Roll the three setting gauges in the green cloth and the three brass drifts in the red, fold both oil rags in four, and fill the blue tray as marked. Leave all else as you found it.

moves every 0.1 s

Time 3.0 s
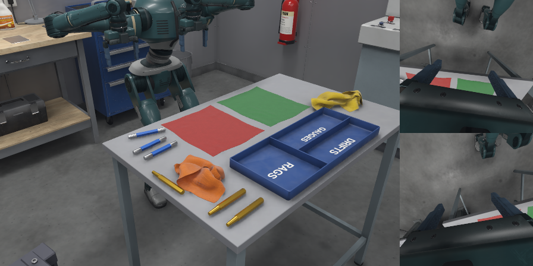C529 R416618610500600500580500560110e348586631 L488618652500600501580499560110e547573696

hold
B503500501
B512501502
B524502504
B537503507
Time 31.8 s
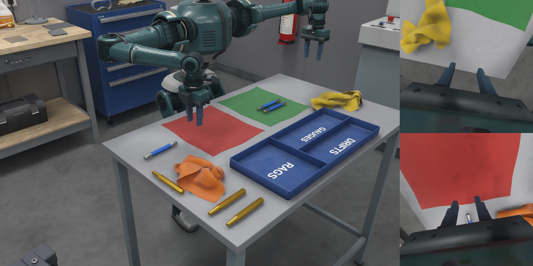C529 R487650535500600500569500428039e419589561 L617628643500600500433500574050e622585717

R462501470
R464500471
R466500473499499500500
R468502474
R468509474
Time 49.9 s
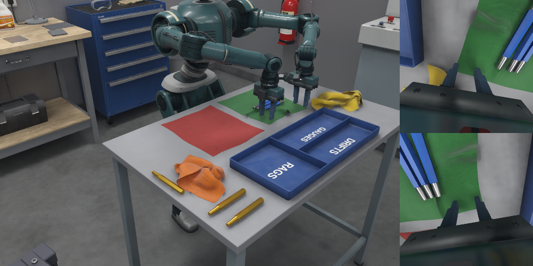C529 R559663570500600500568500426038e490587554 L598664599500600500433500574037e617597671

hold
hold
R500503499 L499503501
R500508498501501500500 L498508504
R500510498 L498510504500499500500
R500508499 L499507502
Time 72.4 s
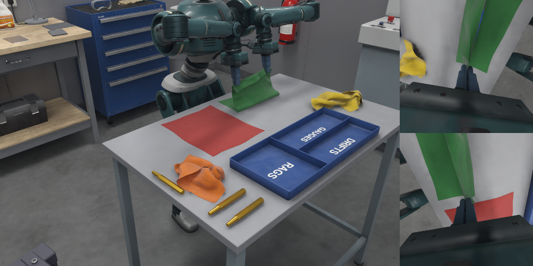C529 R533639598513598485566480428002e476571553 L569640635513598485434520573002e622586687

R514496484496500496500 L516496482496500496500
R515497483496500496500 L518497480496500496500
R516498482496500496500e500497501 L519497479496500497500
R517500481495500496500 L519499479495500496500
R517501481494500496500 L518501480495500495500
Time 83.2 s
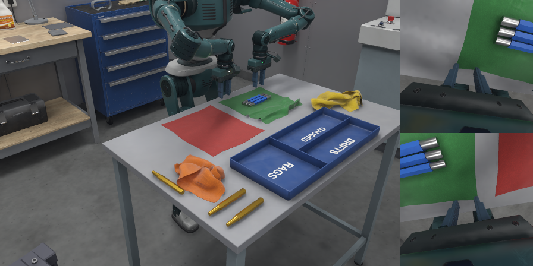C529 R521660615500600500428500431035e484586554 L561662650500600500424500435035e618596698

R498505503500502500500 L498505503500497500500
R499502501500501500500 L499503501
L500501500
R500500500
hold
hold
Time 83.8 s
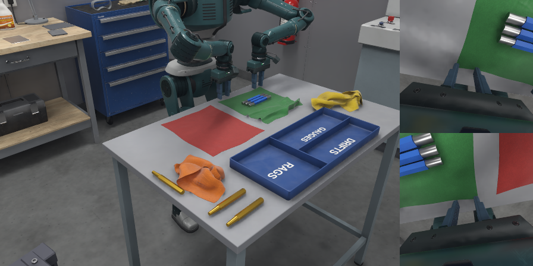C529 R520662616500600500426500433035e484587554 L560663651500600500426500433035e617597699

R502503500500504500500 L499503500500498500500
R504508499500510500500 L497508500500494500500
R504510498500511500500 L497510500500493500500
R503507499 L498507499
R501504500500502500500 L499505500500499500497
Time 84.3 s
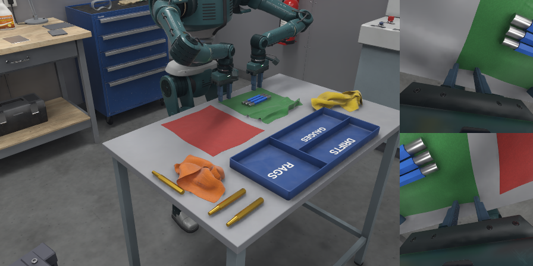C529 R521665616500600500419500442035e483590555 L559666651500600500431500427035e616599698

R500503500 L500504500500500500496
R500503499 L500503500500500501490
R500503499
R500503499500500500497 L500502501500500500509
hold
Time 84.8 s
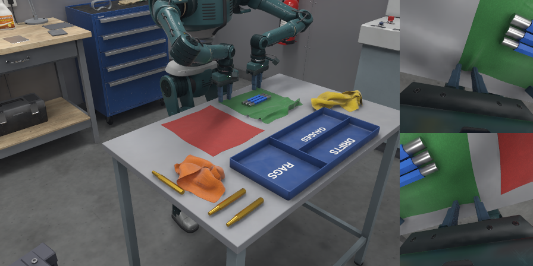C529 R521665616500600500418500442032e483591555 L559666651500600500431500427026e616599698

R500503500501500500497 L500502500500500500504
R501502500 L500503500
hold
L500502500
R501503501500500500497 L499502500500500501496
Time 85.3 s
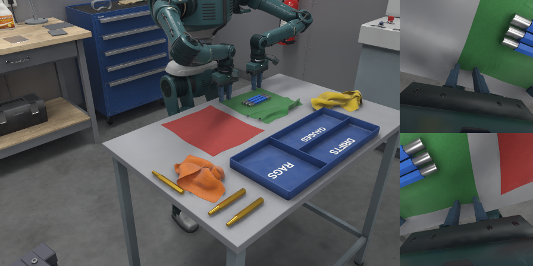C529 R522665616500600500418500442030e483590555 L559666651500600500432500427030e616599698

hold
R501502501
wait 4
R500503500
hold
R500503500501500500497
R500502500501500500490
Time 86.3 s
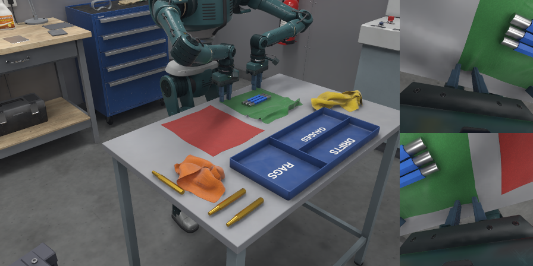C529 R522665616500600500418500442027e484591555 L559666651500600500432500427027e616599698

R500502500500500500490 L500503499
R500503500500500499490
R500503500500500499510 L500502500
R499503500501500500509
hold
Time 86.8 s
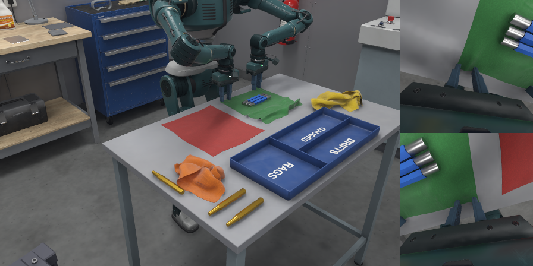C529 R522665616500600500418500442026e484591555 L559665651500600500432500427027e616599698

R499502500
R499503500
hold
hold
hold
hold
hold
hold
hold
L500503500
hold
hold
L500502500
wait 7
L500503500
hold
hold
L500502500
hold
hold
hold
hold
hold
hold
L500503500
hold
hold
L500502500
R499503500500500500497 L499502499500501500496
hold
R500503501501499500497
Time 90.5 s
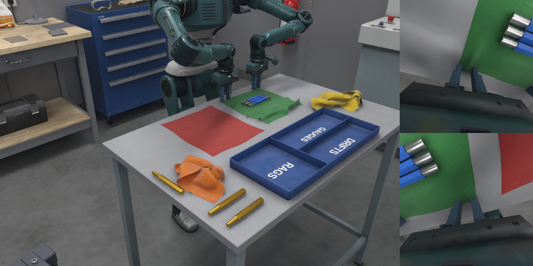C529 R522665616500600499418500442021e484591555 L559666651500600500431500427023e616600698

L500503500
R501503501501500500497 L500503500500500500496
L499502499
hold
R500502501
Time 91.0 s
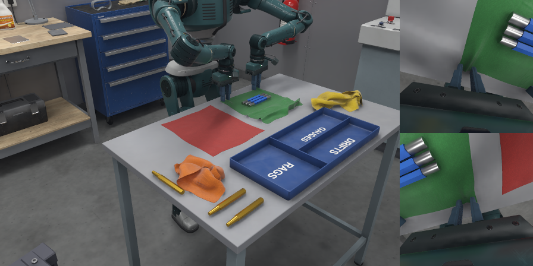C529 R522665616500600500418500442019e484591555 L558666650500600500431500427019e616600697

R500502501500500500497 L500502500500500501496
R501503501
R501503501501500500497 L500503500
hold
R500502500500500500497 L500502500500500500496
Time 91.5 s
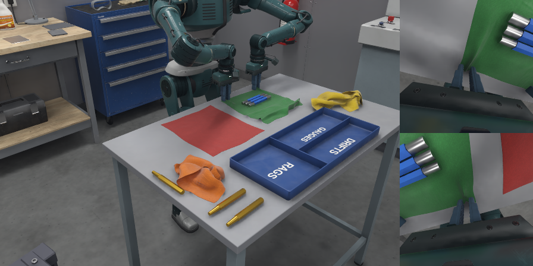C529 R522665616500600500418500442011e484591556 L558666650500600500432500427012e616600697

hold
R500503501 L499503499
hold
R500503501501500500497 L500502500500500500497
L500502500
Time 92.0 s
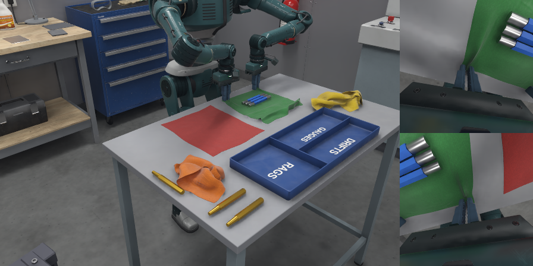C529 R523665617500600500418500443006e484591556 L558666650500600499432499427008e616600697

R500502500
R500503500
R500503500500499500497 L500503500500500500497
hold
R499503500500500501505 L501502500501500500505
hold
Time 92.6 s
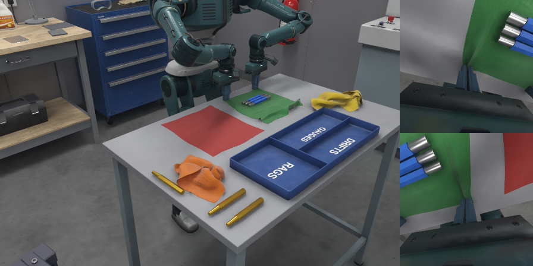C529 R523665617501600500419500442003e485591556 L557666650500600499432499427005e616600697

R499503500500500501495 L501503500501500500495
R500502500
L501502500
R500503500
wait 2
L501503500
hold
R499502500
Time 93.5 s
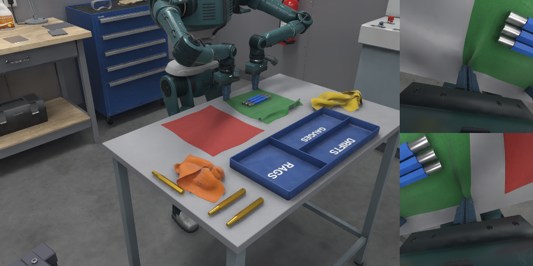C529 R523665617500600500419500442001e485591556 L557666649499600500432500427002e616601696

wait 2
R500501500 L501501501
R500499500501500501500 L501499501
R500495499 L501495500
R501490497502500501500 L502490499501500501500
R502487496503500502500 L502487498503500502500
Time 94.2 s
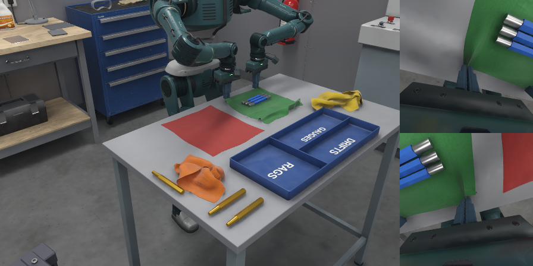C529 R524662616499600502419500442001e485590555 L558663649498600501432499427002e616600696

R504486494504499503500 L503486497504501503500
R506485492505498505500 L506485494505501504500
R507485491506498506500 L508484492506501505500
R509486490506498506500 L509485490507501506500
R510487489507498506500 L510487489507502506500
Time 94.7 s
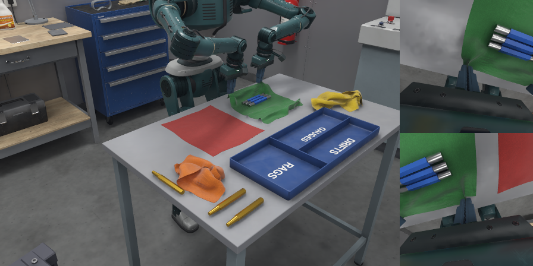C529 R527655612490599512420499439001e483585553 L561655646490599511430501429002e618595694

R511488487507498506500 L511488488507502506500
R511490486508498506500 L511489487508501507500
R512492486508498507500 L513491485508501507500
R514493485508498507500 L513493484507502507500
R514495485508498506500 L513495485507501507500
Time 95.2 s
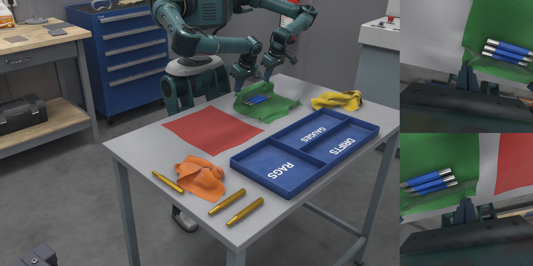C529 R534650605477594525423498437001e484582553 L568650638478594524428501431002e618592690

R513498485508498506500 L512497486507501507500
R514502485508498506500 L512501486507501507500
R514505485508498506500 L512505487507502507500
R513508486508498506500 L511508488507501507500
R512509486508498506500 L510509488507501507500
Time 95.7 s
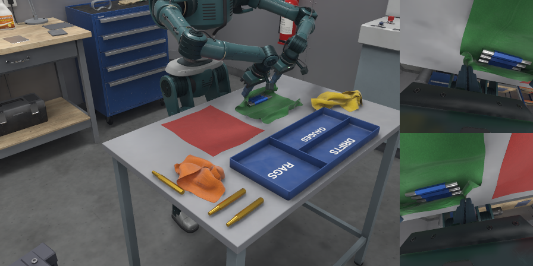C529 R541652598466586538425500434001e490585556 L574652632466587537426500432002e616593682

R511511488507499505500 L509510490507501506500
R509511490506499505500 L508511491506501505500
R507512492505499505500 L507512492505500505500
R506513494505500504500 L506513493505500505500
R505513495504500503500 L504512495505500504500
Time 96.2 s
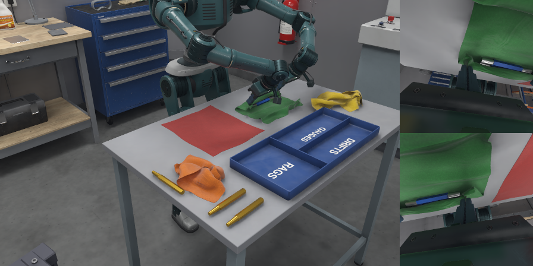C529 R545658593458578547426500433001e497591561 L578658627458578546426500433002e612596675

R504510496503500503500 L503511496504500503500
R502508497502500502500 L502508498
R502506499501500501500 L501506499501500501500
R501504499 L501504499
hold
